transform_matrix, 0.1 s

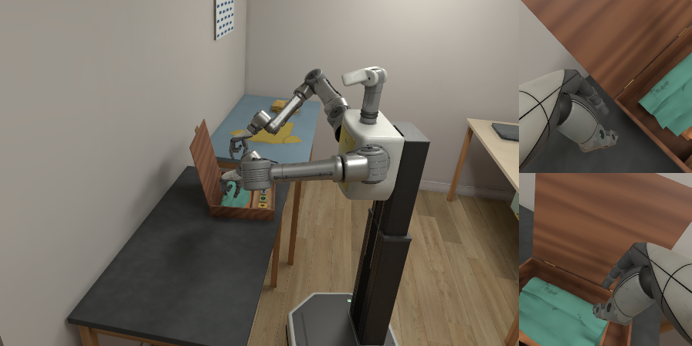R 547 -447 206, 4 29 -95, 100 -8 2, 16, tips 15 28 134, 16 74 136, 7 47 80, -11 43 71. L 574 -163 158, -1 -7 -100, -93 36 -1, 17, tips 15 -27 135, 16 -74 136, 7 -47 80, -11 -44 71. Base. Camera 537 1457 1118, -5 -88 -46, -100 3 4
right matrix: 0.070 0.997 0.044 0.547 0.952 -0.080 0.294 -0.447 0.297 0.021 -0.955 0.206; gripper: 0.016; thumb: 0.015 0.028 0.134; index: 0.016 0.074 0.136; middle: 0.007 0.047 0.080; ring: -0.011 0.043 0.071
left matrix: -0.358 -0.934 -0.009 0.574 -0.932 0.358 -0.065 -0.163 0.064 -0.015 -0.998 0.158; gripper: 0.017; thumb: 0.015 -0.027 0.135; index: 0.016 -0.074 0.136; middle: 0.007 -0.047 0.080; ring: -0.011 -0.044 0.071
base: 0.000 0.000 0.000

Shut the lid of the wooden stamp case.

right matrix: 0.066 0.996 0.057 0.572 0.936 -0.081 0.343 -0.441 0.347 0.031 -0.937 0.254; thumb: 0.014 0.027 0.134; index: 0.016 0.074 0.135; middle: 0.006 0.047 0.079
left matrix: -0.508 -0.861 -0.011 0.580 -0.861 0.508 -0.027 -0.108 0.029 -0.004 -1.000 0.168; index: 0.016 -0.074 0.135; middle: 0.007 -0.048 0.080; ring: -0.011 -0.043 0.070
